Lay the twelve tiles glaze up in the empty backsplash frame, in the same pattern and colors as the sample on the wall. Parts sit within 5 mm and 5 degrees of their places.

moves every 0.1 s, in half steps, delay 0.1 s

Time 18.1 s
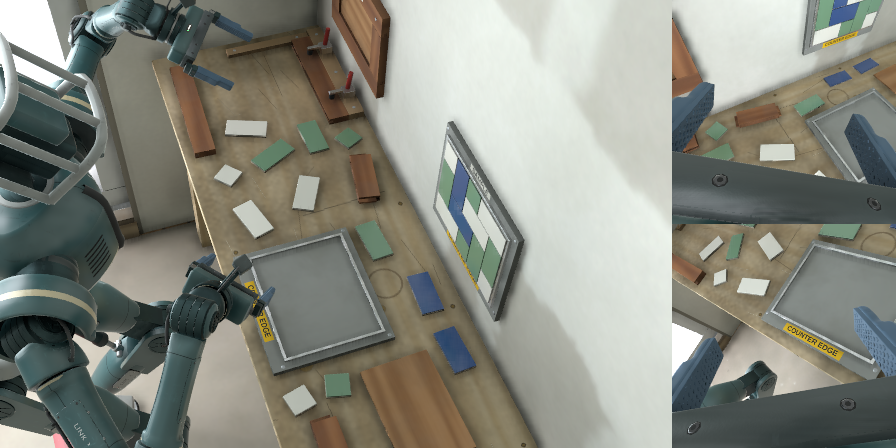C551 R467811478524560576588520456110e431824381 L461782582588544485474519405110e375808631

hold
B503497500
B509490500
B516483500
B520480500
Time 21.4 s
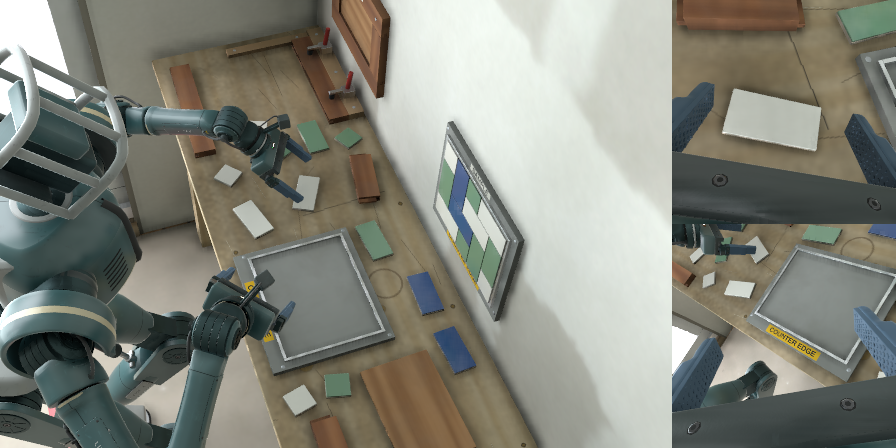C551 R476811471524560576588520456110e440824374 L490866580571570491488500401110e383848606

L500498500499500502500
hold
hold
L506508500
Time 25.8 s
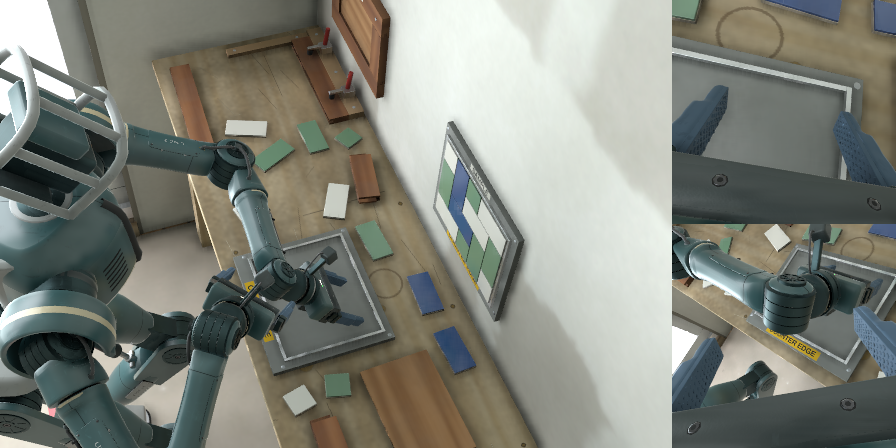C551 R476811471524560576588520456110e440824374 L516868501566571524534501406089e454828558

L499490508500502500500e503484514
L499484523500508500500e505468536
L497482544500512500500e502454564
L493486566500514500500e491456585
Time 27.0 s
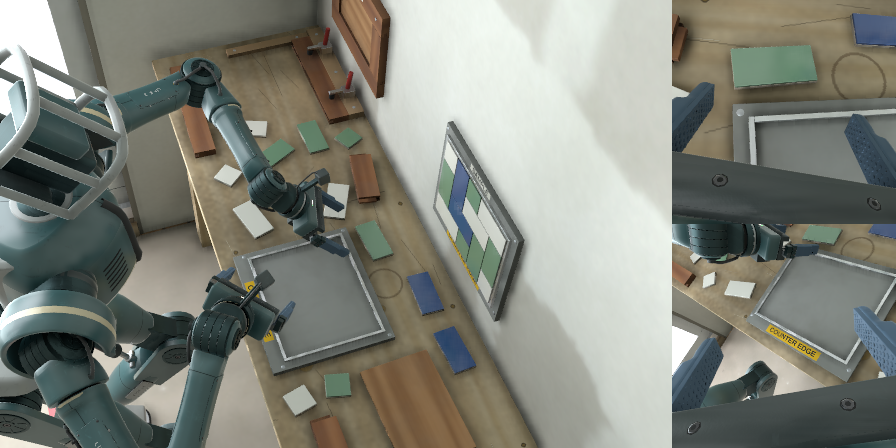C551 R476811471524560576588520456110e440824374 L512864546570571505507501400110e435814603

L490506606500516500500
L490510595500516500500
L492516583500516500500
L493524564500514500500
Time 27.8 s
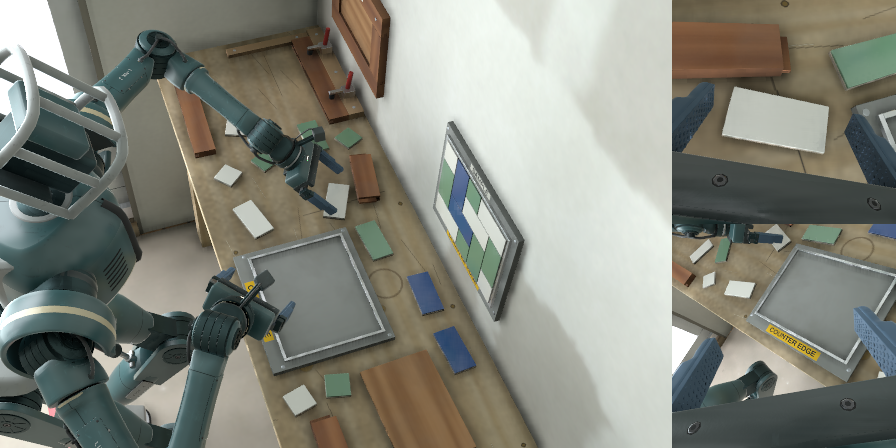C551 R476811471524560576588520456110e440824374 L509870575570571492488500401110e410810619

L500500500
hold
L503508499
L507520499
L508528497
L505528498
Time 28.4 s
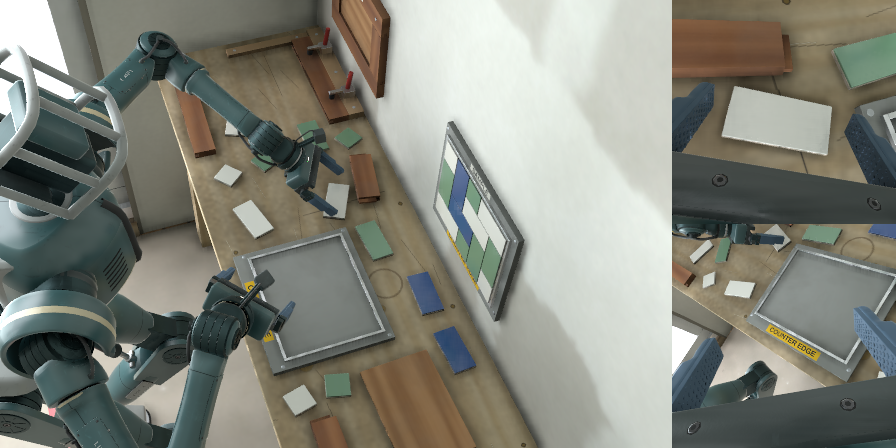C551 R476811471524560576588520456110e440824374 L509872575570571492488500401110e410811619

L503520499
L501512498
L500506500
hold
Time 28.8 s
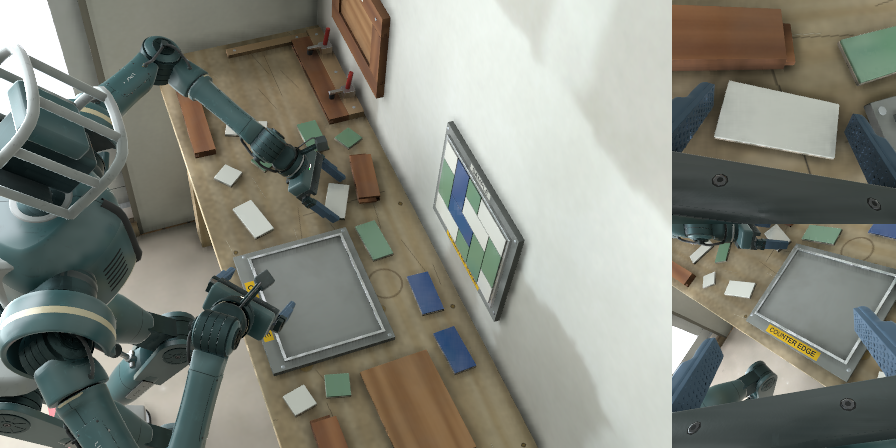C551 R476811471524560576588520456110e440824374 L510877574570571492488500401110e412813618

hold
L500500500502500501479
hold
hold
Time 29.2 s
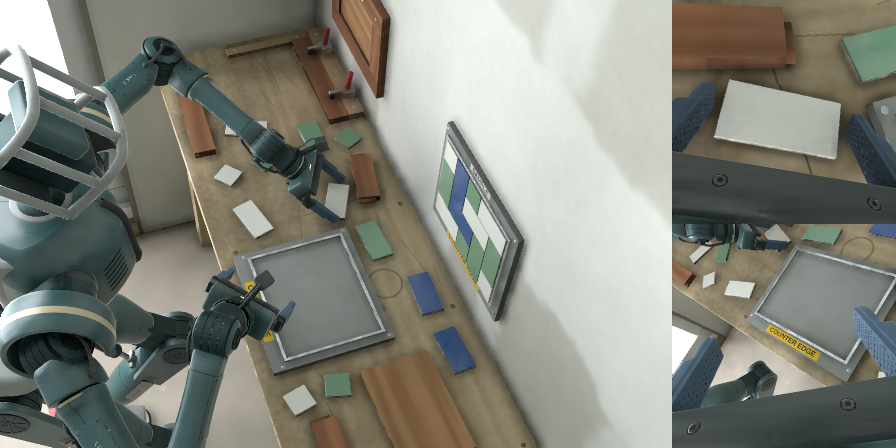C551 R476811471524560576588520456110e440824374 L510877575570571492488501401105e412813617

hold
L501494498e502492501
L500476494500498500500e504484502
L502458486500496500500
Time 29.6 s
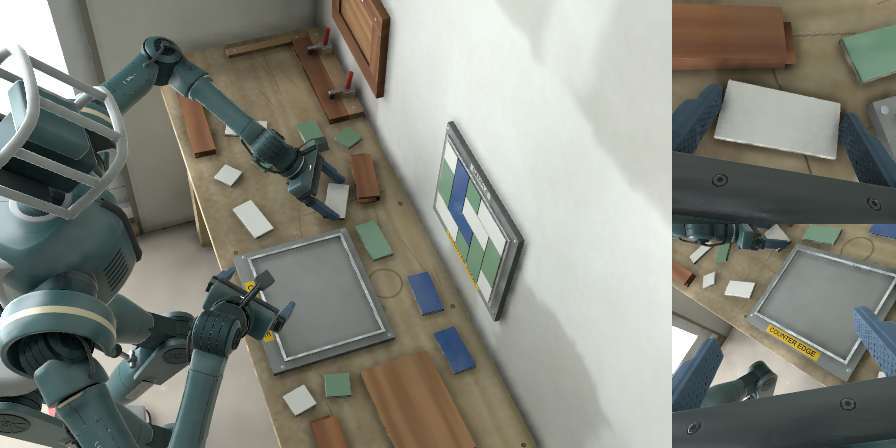C551 R476811471524560576588520456110e440824374 L510877574570571492488501401098e412813617

L502452468500490500500
L504454448500486500500
L507466425500486500500
L506478410500486500500
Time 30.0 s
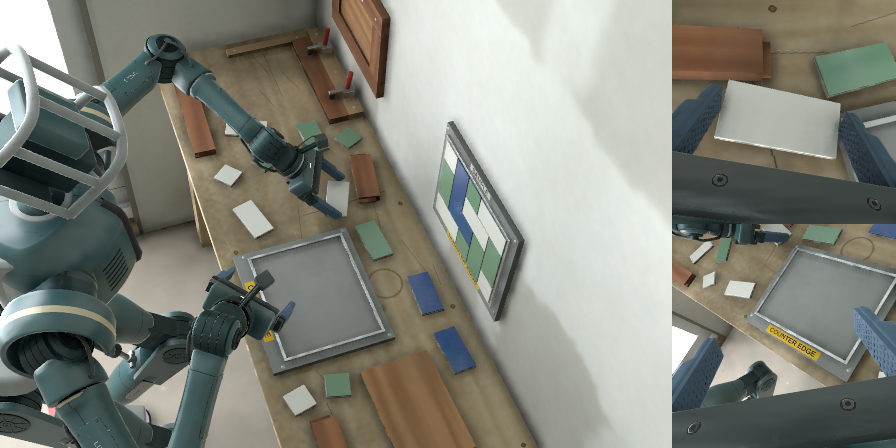C551 R476811471524560576588520456110e440824374 L510867568570571497495501400098e416811616

L507490402500484500500e577518447
L509496398500484500500e582518436
L510498396500486500500e579520428
L508498395498486499500e574522420
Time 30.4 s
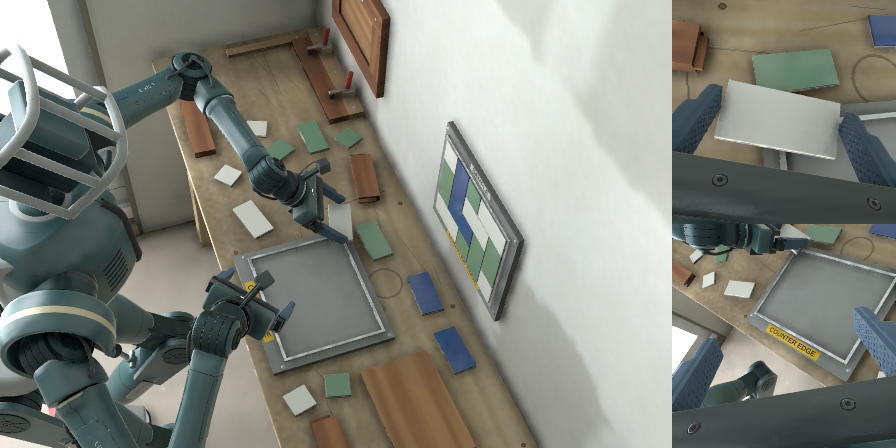C551 R476812471524560576588520456110e440824374 L512864547570571505506501400098e431815605

L508500395498484499500e569524409
L508500395500484500500e566518401
L507502397500486500500
L506506399501486498500
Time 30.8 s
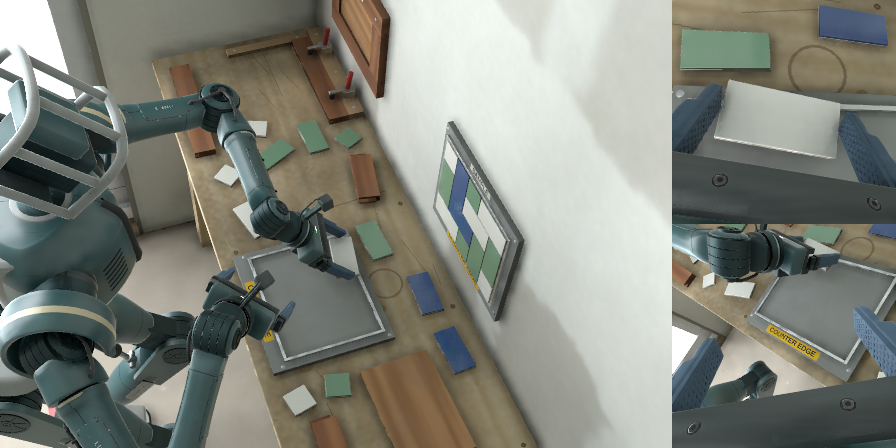C551 R476811471524560576588520456110e440824374 L514864524569571513518500402098e447819586

L506510410500486500500e541496400
L505514424500486500500e536474411
L505516450500488500500e524474434
L501518470500492500500e511492457
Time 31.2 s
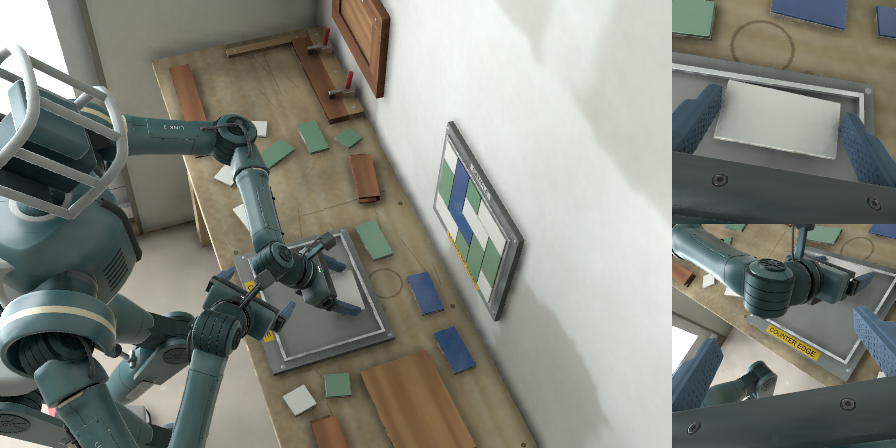C551 R476811471524560576588520456110e440824374 L516866505567571521529501404098e456818565

L501510487498496499500
hold
L500500500500500500500
hold
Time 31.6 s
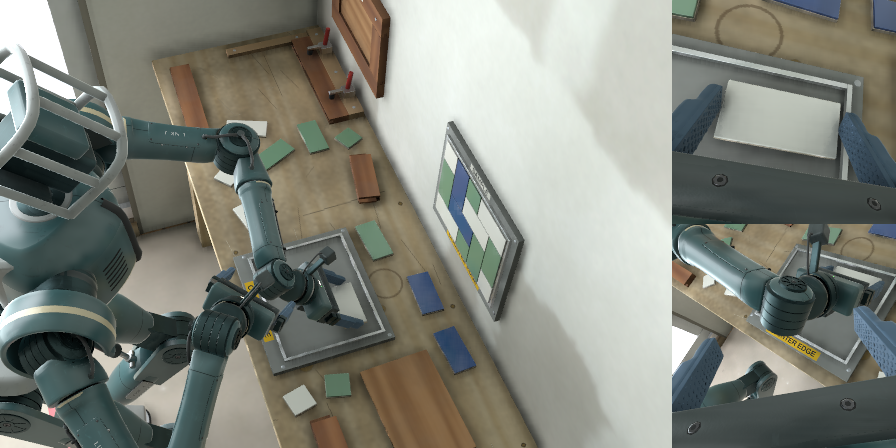C551 R476811471524560576588520456110e440824374 L516869501567571523533500406098e457818559

L504500500
L522506498500498500500
L534510496
L526512495
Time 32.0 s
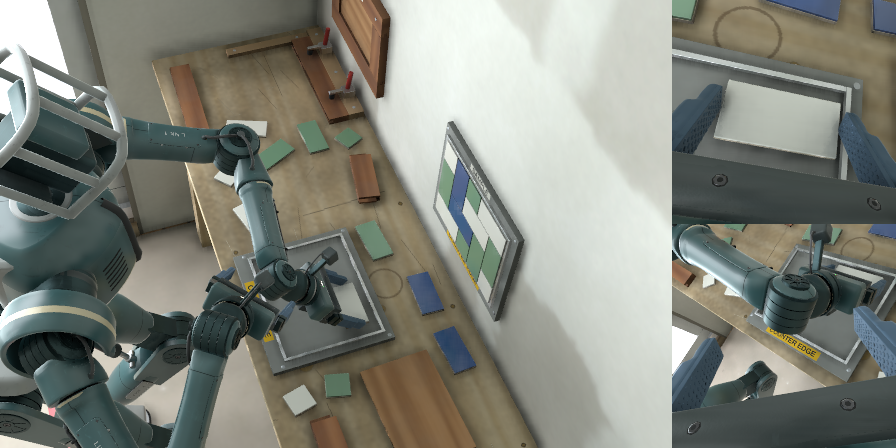C551 R476811471524560576588520456110e440824374 L518869501567571524533501406098e457818558

L512510496500500500500
L506512496
L507512499
L508510497
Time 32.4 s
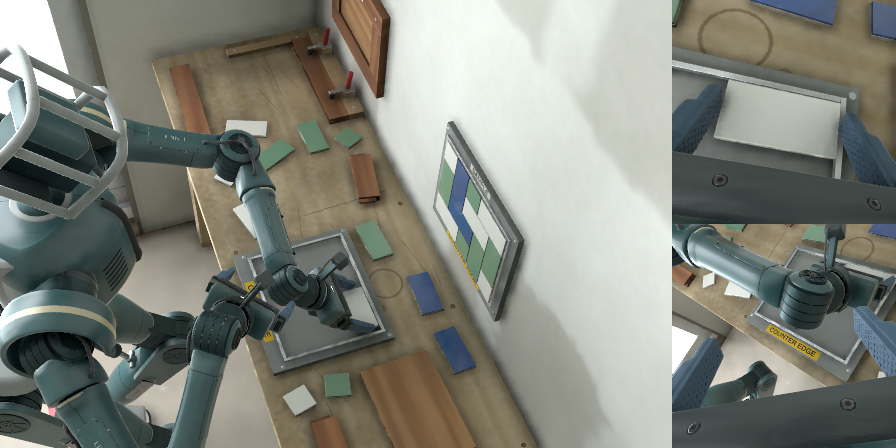C551 R476811471524560576588520456110e440824374 L522872500566571524534501406098e457819555

L508506497e504490491
hold
hold
L500502500500500500510
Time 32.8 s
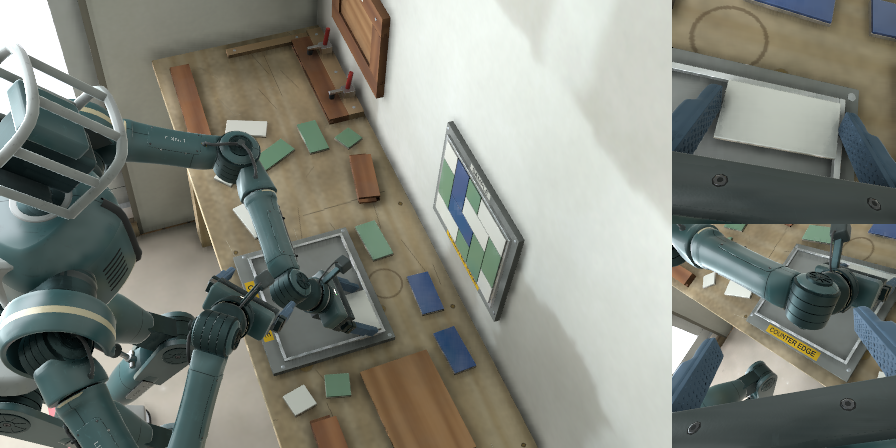C551 R476811471524560576588520456110e440824374 L523873499566571524534501406098e458818554

L500502500502500501506
hold
L501492503
L501480509500500500506
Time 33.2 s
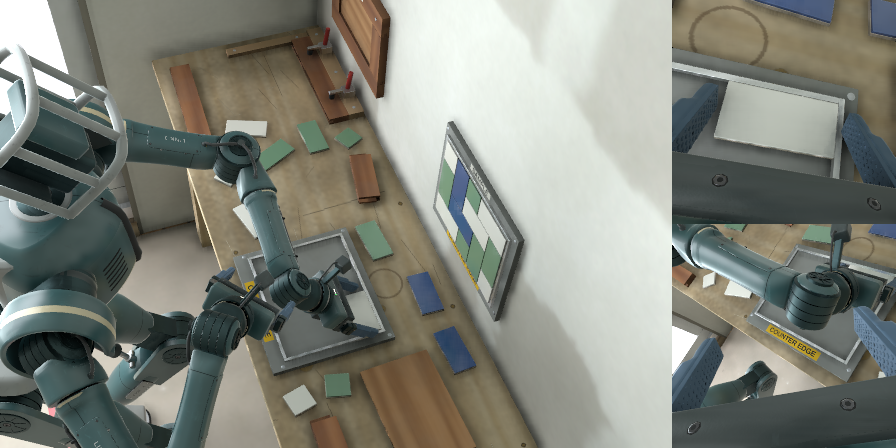C551 R476811471524560576588520456110e440824374 L523873499566571524534501406104e458818553

L504468523500498500500
L503468540
L508472561500498500500
L510480577
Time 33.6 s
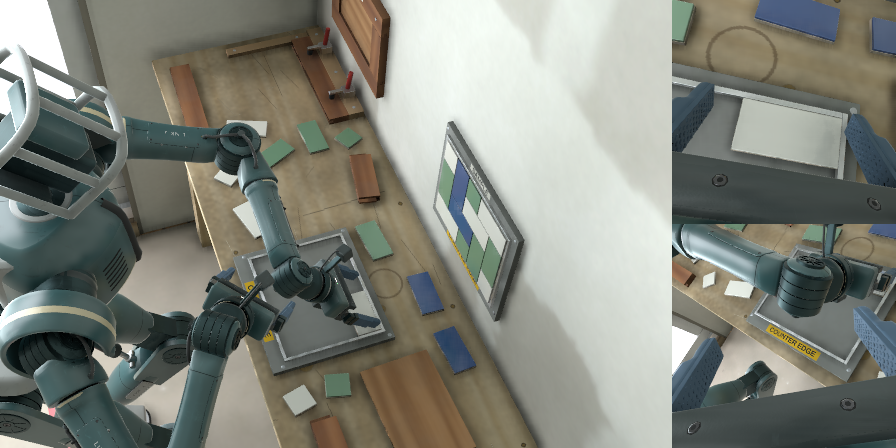C551 R476811471524560576588520456110e440824374 L524868504566571525534501406110e458815558

L512490589500496500500
L513496596
L512500598
L512502598500498500500
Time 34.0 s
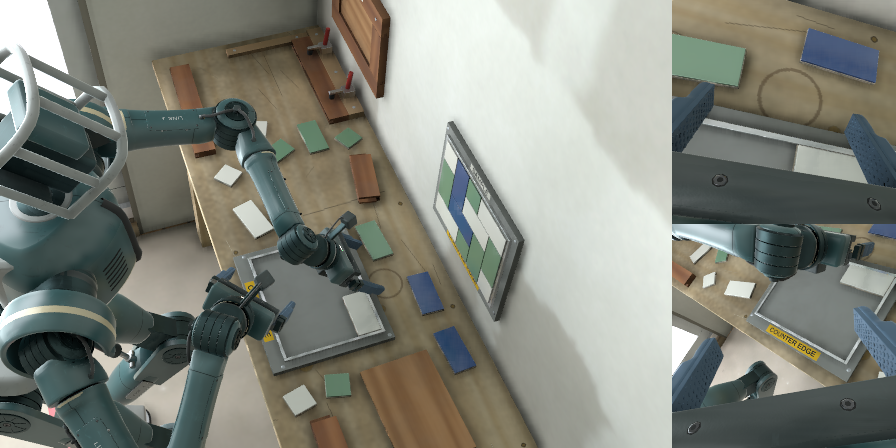C551 R476811471524560576588520456110e440824374 L526865523566571526536501407110e455813573

L512508589500496500500
L510516577e478494543
L506522559500498500500
L505524541
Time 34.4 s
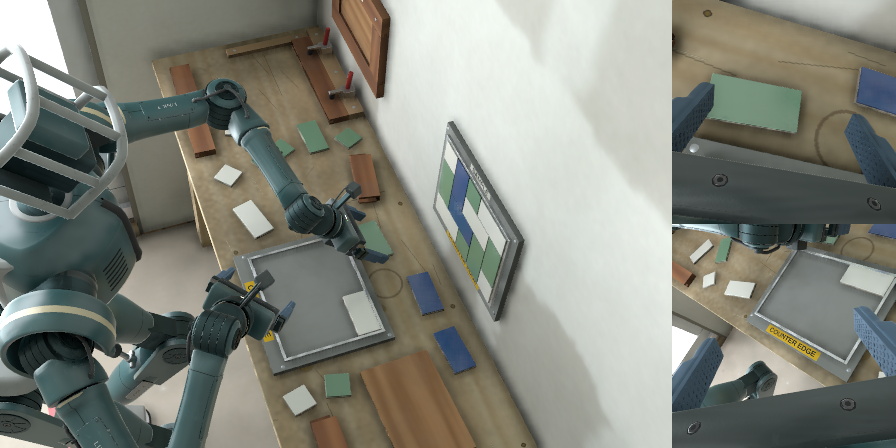C551 R476811471524560576588520456110e440824374 L528867542565571527538501407110e449812586

L503520520
L501508507
hold
hold
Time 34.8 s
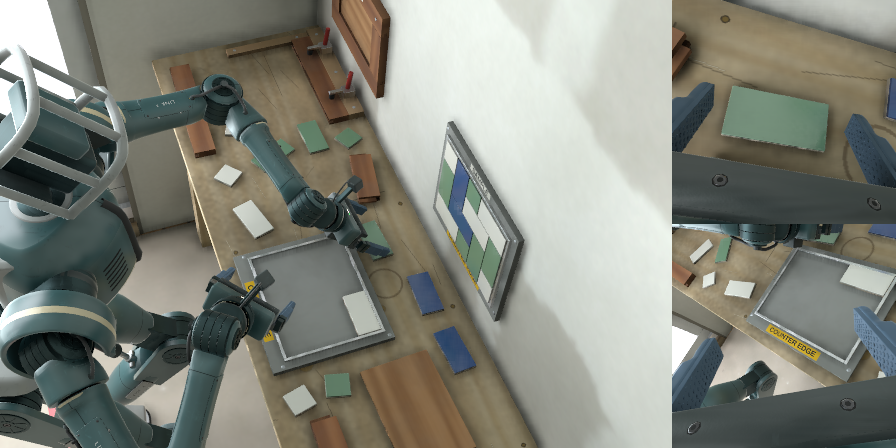C551 R476811471524560576588520456110e440824374 L529870548565571528538501408110e447813589

L504512502500498500500
L509524504
L507528503
L504524502
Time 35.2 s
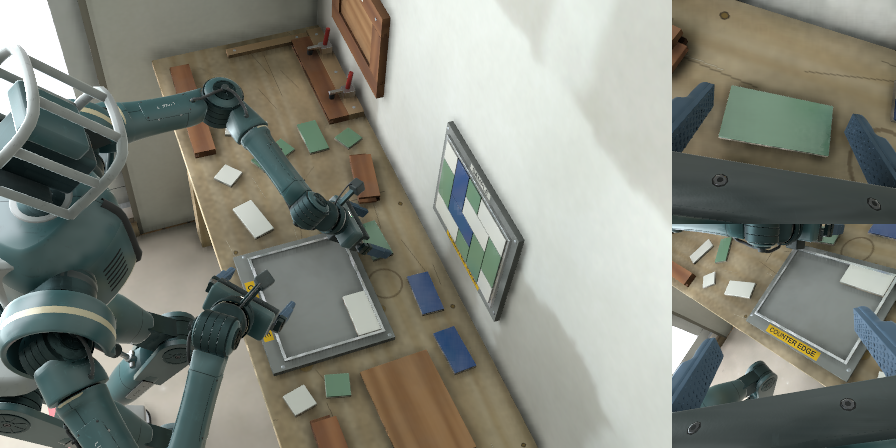C551 R476811471524560576588520456110e440824374 L530874548565571528539501408110e447814588

L502516501500498500500
L502510501
L500504500
hold
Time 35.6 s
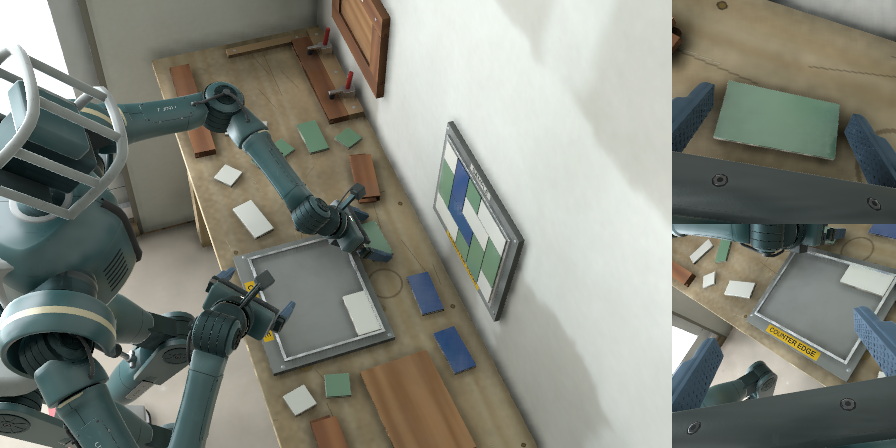C551 R476811471524560576588520456110e440824374 L531877548564571529540501408110e447816587

L500500500500500500479
hold
hold
hold
hold
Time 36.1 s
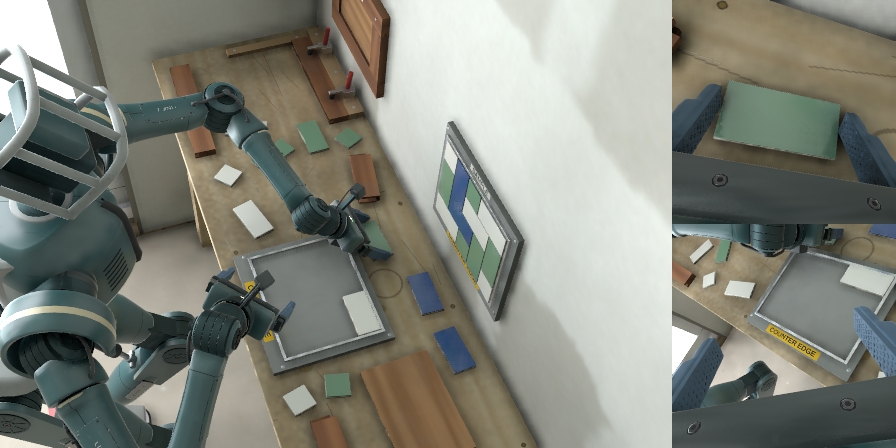C551 R476811471524560576588520456110e440824374 L531877548564571529540501408098e447816587

hold
L500496500500502500500
L499480497500504500500
L497460492500510500500
L492452484500520500500
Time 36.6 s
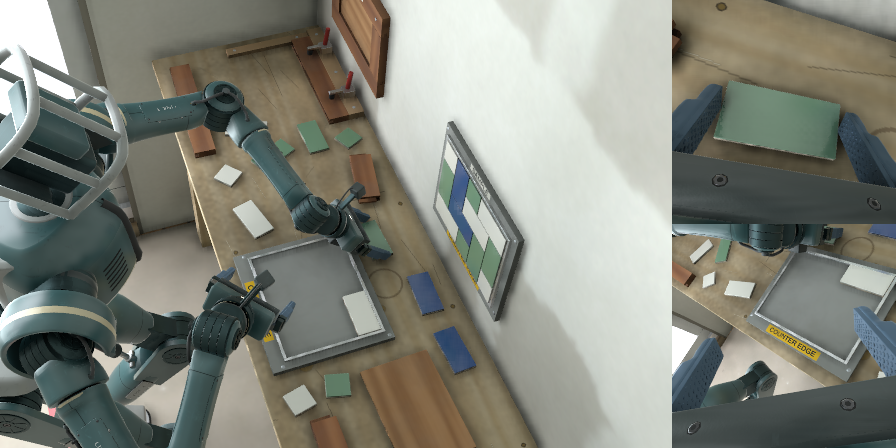C551 R476811471524560576588520456110e440824374 L530875548565571528539501408098e447815587

L489454474500530500500
L485466464500536500500
L480476453500538500500
L478488448500538500500e492484514
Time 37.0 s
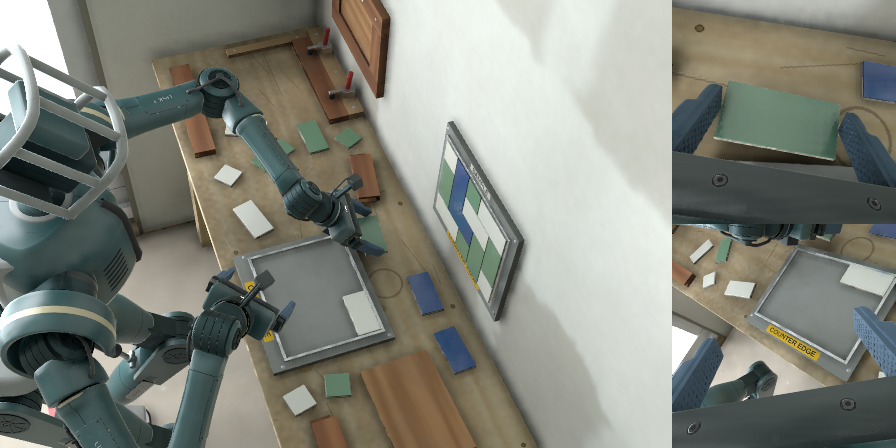C551 R476811471524560576588520456110e440824374 L528866543569571514519501402098e445810593

L478494448500536500500
L476498447500536500500
L475500445500536500500
L477500445500536500500
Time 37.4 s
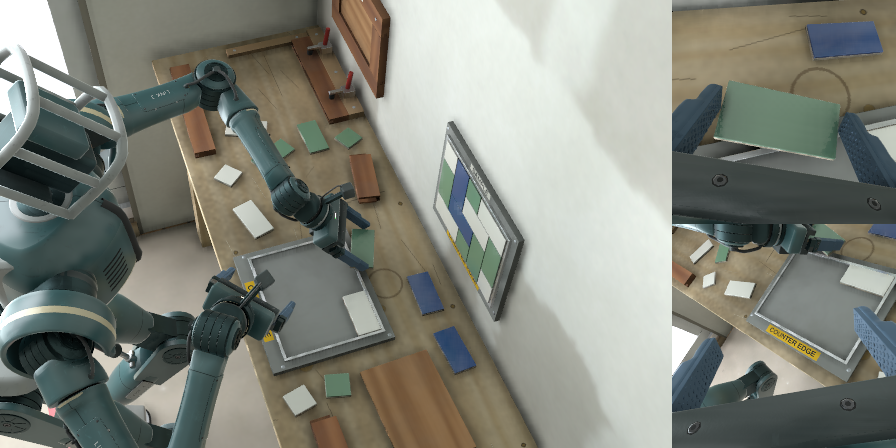C551 R476811471524560576588520456110e440824374 L523864531570571495492501400098e443808595

L476500447500536500500
L474500446499536502500
L474500446499536502500e506484496
L477500445500538500500
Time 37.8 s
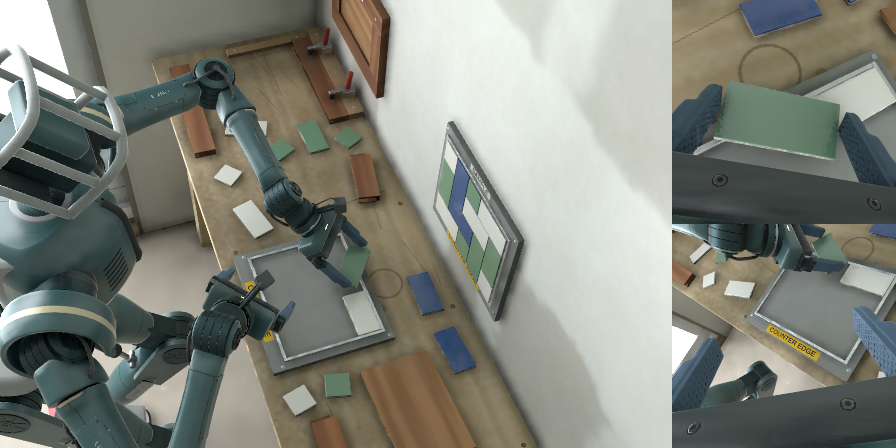C551 R476811471524560576588520456110e440824374 L518864520566571476465501406098e443808595

L476500447500538500500
L474498446500536500500
L474500446500536500500
L474500446500536500500e513480484
